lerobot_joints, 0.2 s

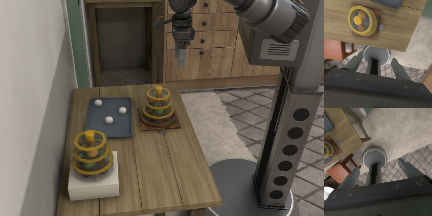R joints 133 28 -92 134 -75 40 -159, 352 -160 333, 0 0 -100, 0 -100 0, 110. L joints 119 20 -105 136 -67 15 37, 368 135 197, 0 0 -100, 19 -98 0, 80. Torso joints 725. Base. Camera 349 1200 687, 6 -83 -55, -100 -9 2
{"right_j1.pos": 133.1, "right_j2.pos": 28.0, "right_j3.pos": -91.8, "right_j4.pos": 133.8, "right_j5.pos": -74.6, "right_j6.pos": 39.8, "right_j7.pos": -159.2, "right_grip.pos": 100, "left_j1.pos": 118.6, "left_j2.pos": 19.5, "left_j3.pos": -104.8, "left_j4.pos": 136.2, "left_j5.pos": -67.5, "left_j6.pos": 15.1, "left_j7.pos": 37.1, "left_grip.pos": 73, "t1.pos": 725.5, "forward.pos": 0.0, "left.pos": 0.0, "turn_left.pos": 0.0}

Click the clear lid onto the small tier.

{"done": true}
